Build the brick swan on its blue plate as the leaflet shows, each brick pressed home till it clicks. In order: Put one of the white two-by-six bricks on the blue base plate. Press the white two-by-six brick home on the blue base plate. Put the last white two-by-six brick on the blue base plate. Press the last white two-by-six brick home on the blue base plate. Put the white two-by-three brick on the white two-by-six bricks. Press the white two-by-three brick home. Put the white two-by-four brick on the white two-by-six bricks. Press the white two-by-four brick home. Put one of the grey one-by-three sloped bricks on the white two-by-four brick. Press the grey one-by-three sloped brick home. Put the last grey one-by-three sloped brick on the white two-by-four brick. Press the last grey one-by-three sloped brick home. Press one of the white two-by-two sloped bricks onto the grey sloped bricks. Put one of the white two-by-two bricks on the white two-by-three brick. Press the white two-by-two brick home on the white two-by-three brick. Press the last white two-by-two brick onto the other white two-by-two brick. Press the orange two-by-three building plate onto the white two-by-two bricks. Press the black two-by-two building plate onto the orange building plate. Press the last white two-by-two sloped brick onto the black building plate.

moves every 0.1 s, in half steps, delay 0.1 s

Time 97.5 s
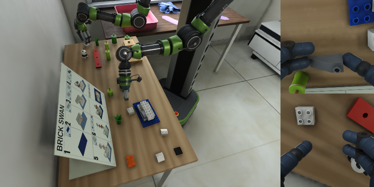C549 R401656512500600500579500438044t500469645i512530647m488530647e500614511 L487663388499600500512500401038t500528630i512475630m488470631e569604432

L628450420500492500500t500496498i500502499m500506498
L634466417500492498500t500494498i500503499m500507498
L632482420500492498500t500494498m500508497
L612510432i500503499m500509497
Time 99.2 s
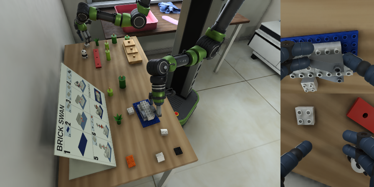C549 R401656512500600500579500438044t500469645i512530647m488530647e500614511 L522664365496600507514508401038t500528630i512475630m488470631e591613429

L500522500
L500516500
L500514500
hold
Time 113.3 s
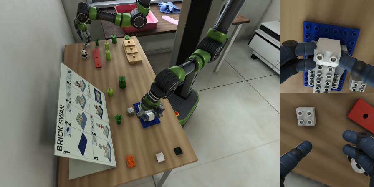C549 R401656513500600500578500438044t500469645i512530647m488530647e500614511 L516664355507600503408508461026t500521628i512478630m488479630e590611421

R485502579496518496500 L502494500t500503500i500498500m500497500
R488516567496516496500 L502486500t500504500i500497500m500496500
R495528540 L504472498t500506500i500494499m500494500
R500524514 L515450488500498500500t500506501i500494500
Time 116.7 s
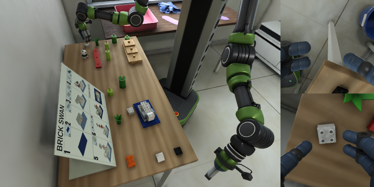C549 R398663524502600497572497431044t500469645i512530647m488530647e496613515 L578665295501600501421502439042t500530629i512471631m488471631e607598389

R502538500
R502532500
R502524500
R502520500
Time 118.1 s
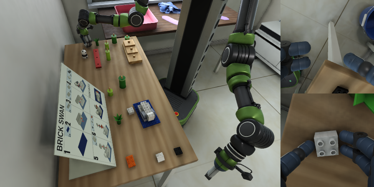C549 R398672524502600497572497431033t500474645i512524647m488524647e496613515 L578665295501600501421502439042t500530629i512471631m488471631e607598389

Rt500504500i500495500m500495500
Rt500501500i500499500m500499500
Rt500508498i500493498m500493498
Rt500517493i500487495m500487495
Rt500522490i500483493m500483493
Rt500521491
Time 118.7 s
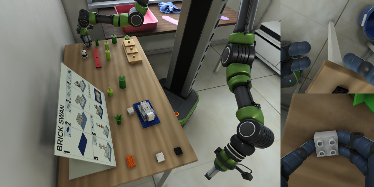C549 R398672524502600497572497431027t500477645i512521647m488521647e496613515 L578665295501600501421502439042t500530629i512471631m488471631e607598389

Rt500521492i500482494m500482494
R502496502
hold
R500492502
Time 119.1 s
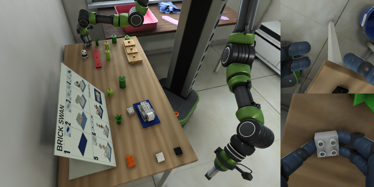C549 R398671524502600497572497431026t500478644i512521646m488521646e496613515 L578665295501600501421502439042t500530629i512471631m488471631e607598389

R500486500
R500476500
R504456498500504500500
R507428493500510500500
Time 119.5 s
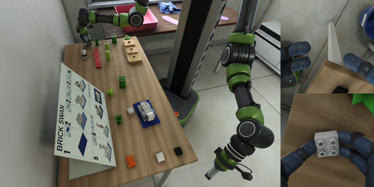C549 R398670524502600497572497431026t500478644i512521646m488521646e496613515 L578665295501600501421502439042t500530629i512471631m488471631e607598389

R521406474498522502500
R542396446495538506500
R566402417491552509500
R584418395484562516500
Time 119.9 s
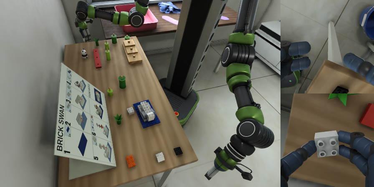C549 R402654519500600496561497421026t500478644i512521647m488521646e499614512 L578665295501600501421502439042t500530629i512471631m488471631e607598389

R596436382473568521500
R603454377465574526500
R605466375453578527500
R605478373443582528500
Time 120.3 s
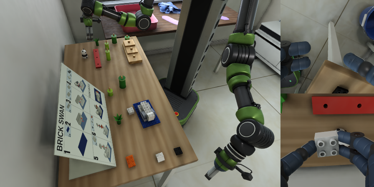C549 R415644501485598486532492406026t500478644i512521647m488521646e509616510 L578665294501600501421502439042t500530629i512471631m488471631e607598389

R605484371433584525500
R605490371425586520500
R605494371420586509500
R605498371420586497500
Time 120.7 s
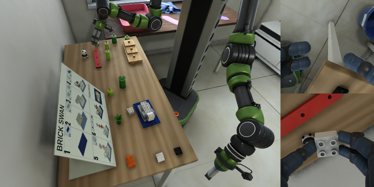C549 R432640479458585467490459409026t500478644i512521647m488521646e526619513 L578665295501600501421502439042t500530629i512471631m488471631e607598389

R603498371422586481500
R603500369425586467500
R601500369435588452500
R602500367444586439500t500519493i500481493
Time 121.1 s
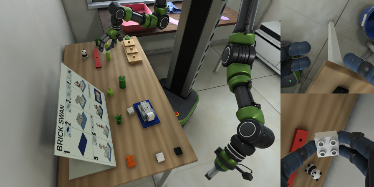C549 R450639454442570458445428458026t500478644i512521647m488521646e536619520 L578665295501600501421502439042t500530629i512471631m488471631e607598389

R600500366458586431500
R598500364470586424500
R598502364483588420500
R598502362493588421500
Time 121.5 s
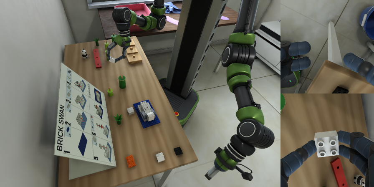C549 R467639431451581469413452510026t500478644i512521646m488521646e527619511 L578665294501600501421502439042t500530629i512471631m488471631e607598389

R600504362500586426500
R600504362508584432500
R600508362511582441500
R598514362514580451500
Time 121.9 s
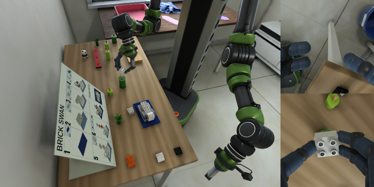C549 R483641409477597488417487554026t500478644i512521646m488521646e519616494 L578665294501600501421502439042t500530629i512471631m488471631e607598389

R598522364512574463500
R598530366509568475500
R590540381506558485500
R573554404503548492500
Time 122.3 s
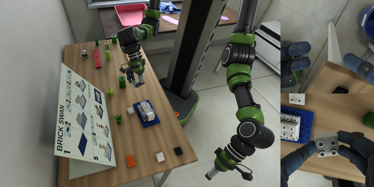C549 R498644389494600501442496581026t500478644i512521646m488521646e518612481 L578665294501600501421502439042t500530629i512471631m488471631e607598389

R552558433500534496500
R528554463498522498500
R512538483
R504520496
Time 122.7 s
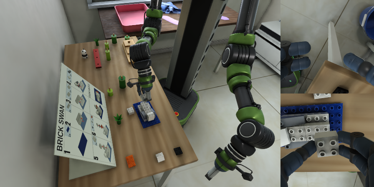C549 R508654375499600504462495592026t500478644i512521646m488521646e521609473 L578665294501600501421502439042t500530629i512471631m488471631e607598390

hold
hold
hold
hold
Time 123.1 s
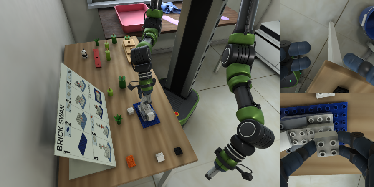C549 R509655375499600503463496593026t500478644i512521646m488521646e521609474 L578665294501600501421502439042t500530629i512471631m488471631e607598390

hold
hold
hold
R498498502
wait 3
R500506502502502502500
R500512502504504502500
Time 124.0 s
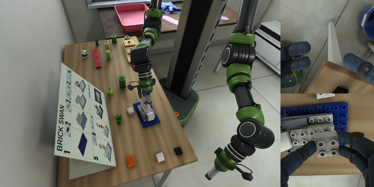C549 R508655375499600504463496593026t500478644i512521646m488521646e521609474 L578665294501600501421502439042t500530629i512471631m488471631e607598390

R500516502
R500516502
R500514502
R500512502
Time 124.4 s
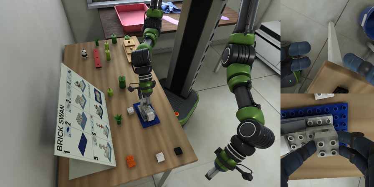C549 R508659375498600505465494593026t500478644i512521646m488521646e521609473 L578665294501600501421502439042t500530629i512471631m488471631e607598390

R500510502502500500500
R500510504
R500512504504500502500
R499514506506500503500
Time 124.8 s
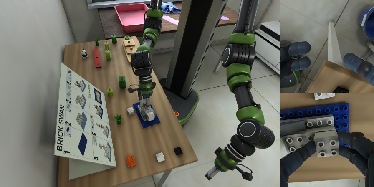C549 R508660375497600506465493593026t500478644i512521646m488521646e521608472 L578665295501600501421502439042t500530629i512471631m488471631e607598390

R499518508
R499520508506500501500t500519494m500481493
hold
hold
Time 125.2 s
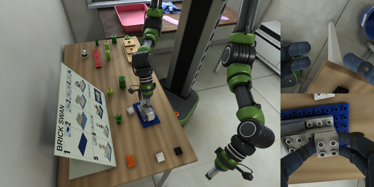C549 R508660374497600508465491593026t500478644i512521646m488521646e521608471 L578665295501600501421501439042t500530629i512471631m488471631e607598389

R499520510504500500500t500520492i500483494m500482494
hold
hold
R499518510500500498500
R499516510498500496500
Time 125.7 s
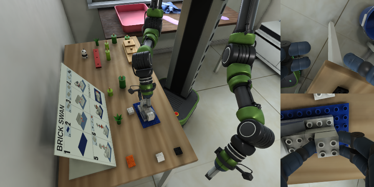C549 R509660374497600508465491593026t500479643i512521646m488521646e521608471 L578665295501600501421502439042t500530629i512471631m488471631e607598389

R499520510
R499524510504500498500
hold
hold
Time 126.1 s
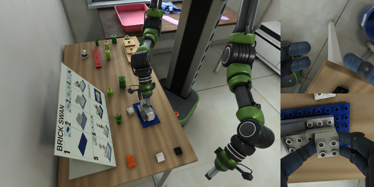C549 R508661374498600507465493593025t500479643i512521646m488521646e521608472 L578665295501600501421502439042t500530629i512471631m488471631e607598389

R499524512
hold
hold
R499520510504500502500
R499518508
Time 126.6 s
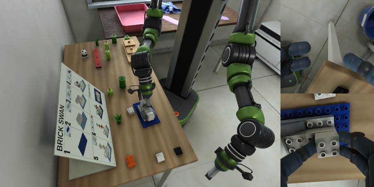C549 R508661374498600507464493593026t500479643i512521646m488521646e521608472 L578665295501600501421502439042t500530629i512471631m488471631e607598389

R499520508506500503500
R499524510
R499526510
R499526510506502501500
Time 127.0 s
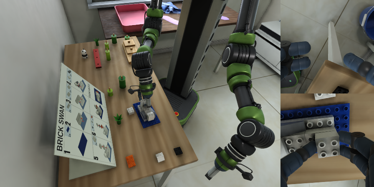C549 R508661374497600507464492593025t500479643i512522646m488522647e521608471 L578665295501600501421501439042t500530629i512471631m488471631e607598389

hold
hold
hold
R499510508506500503500t500514496i500486496m500486496
R500496504t500505499i500495499m500495499
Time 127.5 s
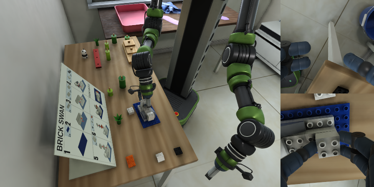C549 R509661374497600508465492593025t500480642i512522646m488522647e521608471 L578665295501600501421501439042t500530629i512471631m488471631e606598389

R500492502504500502500t500499500i500501500m500501500
R500486502t500498500i500502500m500502500
R500466504t500497500i500503500m500503500
R500448504498500500500t500496500i500504500m500504500
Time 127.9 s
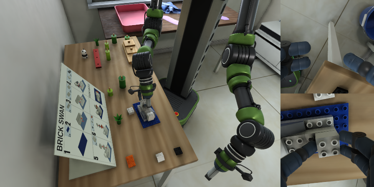C549 R508660374496599510465489593030t500477643i512524647m488524647e521607471 L578665294501600501421502439042t500530629i512471631m488471631e607598389

R499454506489500495500t500493501i500506499m500506499
R499476508481498492500t500494502i500505500
R499496508483498492500
Rt500498501m500501500
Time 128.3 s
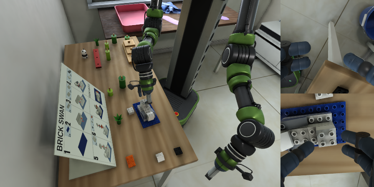C549 R508653375499600503464497593042t500471644i512530647m488530646e521609474 L578665294501600501421502439042t500530629i512471631m488471631e607598390

Rt500499501
R502498502498500500500t500499501
hold
hold
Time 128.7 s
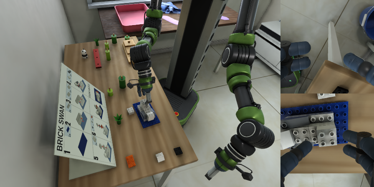C549 R508653375500600500464500593044t500469645i512530647m488530646e521610475 L578665294501600501421502439042t500530629i512471631m488471631e607598389

hold
Rt500509500i500491500m500492500
Rt500512500i500487500m500488500
Rt500513500i500487500m500488500
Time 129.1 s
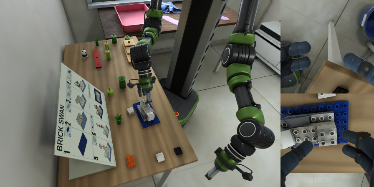C549 R509653375500600500464500593033t500475646i512524647m488525647e521610475 L578665294501600501421502439042t500530629i512471631m488471631e607598390

Rt500506500i500494500m500490500
Rt500505500i500494500m500495500
Rt500502499i500498499m500499500
Rt500508497i500494498m500496498
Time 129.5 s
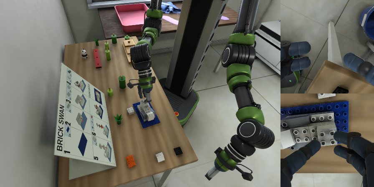C549 R509653375500600500464500593016t500483646i512516647m488516647e521610475 L578665294501600501421502439042t500530629i512471631m488471631e607598389

Rt500501500i500498500m500498500
R500504502t500505499i500496499m500496499
R500512502t500508497i500493498m500493498
R500518504t500498501i500501501m500500501
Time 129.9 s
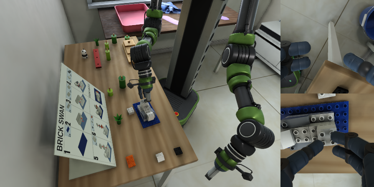C549 R509654375500600500464500593007t500489644i512512646m488512645e521610475 L578665294501600501421502439042t500530629i512471631m488471631e607598390

R499520506i500503501m500502501
R499520508
R499520508502500500500
R501524508i500504501m500503501
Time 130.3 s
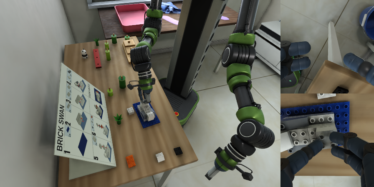C549 R508656375500600499464500593010t500485645i512511645m488512645e521610476 L578665295501600501421502439042t500530629i512471631m488471631e607598389

R501526508i500505502m500504502
R501526506i500506503m500505503
R501526508i500507504m500506504
Ri500508505m500507505
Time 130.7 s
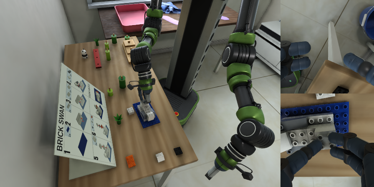C549 R508656375499600500464500593010t500484646i512510644m488511644e521610475 L578665295501600501421501439042t500530629i512471631m488471631e607598389

Rt500501500i500509505m500508505
R501526508502500498500i500510506m500509506
Ri500512506m500510506
Ri500512506m500511506
R501526508t500496500i500517505m500516505
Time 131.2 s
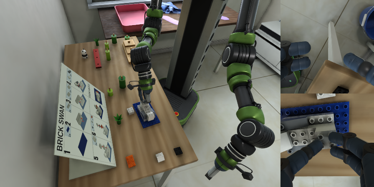C549 R508656375499600500464500593009t500485646i512511645m488511645e521610475 L578665295501600501421501439042t500530629i512471631m488471631e607598389

R499516506t500488500i500528504m500527504
R500504504500500500500t500484500i500535503m500534503
R497494506t500488500i500536501m500535502
R498478504i500515499m500514499
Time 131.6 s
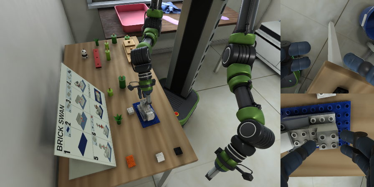C549 R508657375499600501464499593051t500471646i512539649m488539649e521610475 L578665294501600501421502439042t500530629i512471631m488471631e607598389

R500464504i500494498m500494498
R500460504i500487499m500487499
R488452497500498500500i500489499
R471448491i500494500
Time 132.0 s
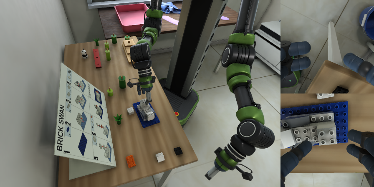C549 R508651375499600500464499593047t500469646i512533647m488533647e521609475 L578665295501600501421502439042t500530629i512471631m488471631e607598390

R436476479502494500500i500497500
R409516471504492500500
R408556475506492501500
R428570482504492500500
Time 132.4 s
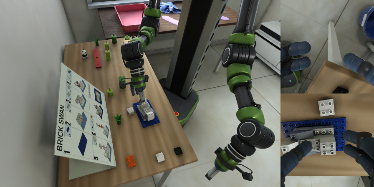C549 R496651371499600503460497592045t500469646i512531647m488531647e515605468 L578665294501600501421502439042t500530629i512471631m488471631e607598390

R459564491
R480548498500498502500
R494526501
hold
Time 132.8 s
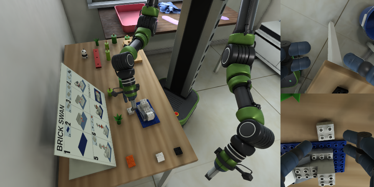C549 R490660369499600504459496591045t500469646i512531647m488531647e512603465 L578665294501600501421502439042t500530629i512471631m488471631e607598390

hold
hold
hold
R502514502
R502528502
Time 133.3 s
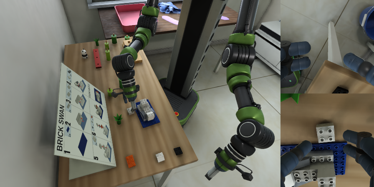C549 R490661369498600503459496591045t500469646i512531647m488531647e512603465 L578665294501600501421502439042t500530629i512471631m488471631e607598390

R502540502
R500540502
R500536502
R500530504
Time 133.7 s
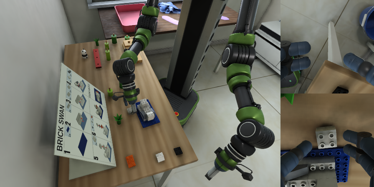C549 R490668369498600504459496591045t500469646i512531647m488531647e512602465 L578665294501600501421502439042t500530629i512471631m488471631e607598390

R500524504
R500520504
hold
hold
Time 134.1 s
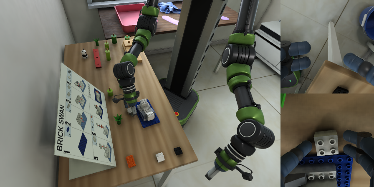C549 R490672369498600504459496591045t500469646i512531647m488531647e512602464 L578665294501600501421502439042t500530629i512471631m488471631e607598390

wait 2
Rt500506500i500495500m500494500
hold
Rt500506500i500495500m500494500
Rt500506500i500495500m500493500
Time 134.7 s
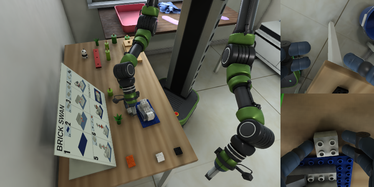C549 R490672369498600503459496591036t500474646i512527647m488526647e512602464 L578665294501600501421502439042t500530629i512471631m488471631e607598390

Rt500506500i500495500m500494500
Rt500506500i500495500m500493500
Rt500502499i500499500m500497499
Rt500509496i500493498m500491497
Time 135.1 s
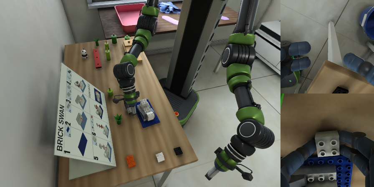C549 R490672369498600503459496591029t500477646i512523647m488523648e512602464 L578665294501600501421502439042t500530629i512471631m488471631e607598390

Rt500518492i500487495m500485494
Rt500524490i500482494m500481493
Rm500481493
R500496502t500522491i500483494
R500494502
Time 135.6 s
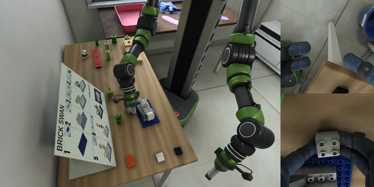C549 R490672369498600503459496591026t500479645i512522646m488522647e512602464 L578665294501600501421502439042t500530629i512471631m488471631e607598390

R500492502
R500486502
R500476502
R504456504
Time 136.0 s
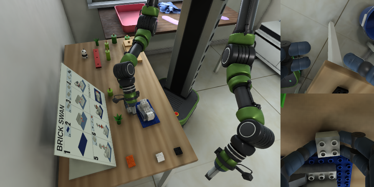C549 R490671369498600503459496591026t500479645i512522646m488522647e512602465 L578665294501600501421502439042t500530629i512471631m488471631e607598390

R511430507
R533408514500502500500
R564392521500506500500
R585404530500510500500
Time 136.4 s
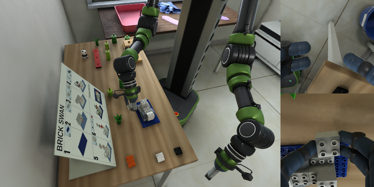C549 R493659370498600503459496591026t500479645i512522646m488522647e515605468 L578665294501600501421502439042t500530629i512471631m488471631e607598390

R591432530
R573470526500506500500
R542502517
R517516508
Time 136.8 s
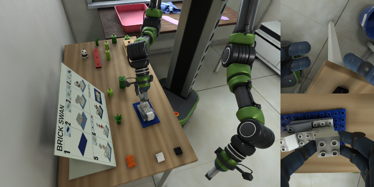C549 R507649374498600503463497593026t500479645i512522646m488522647e520608473 L578665295501600501421502439042t500530629i512471631m488471631e607598389

R504516504
hold
hold
hold
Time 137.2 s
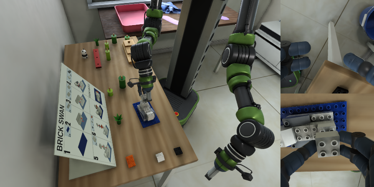C549 R508651375498600503464496593026t500479645i512522646m488522647e521609473 L578665294501600501421502439042t500530629i512471631m488471631e607598389

R500506502502498500500
R498514502504496502500
R498518502
R498518504504498500500
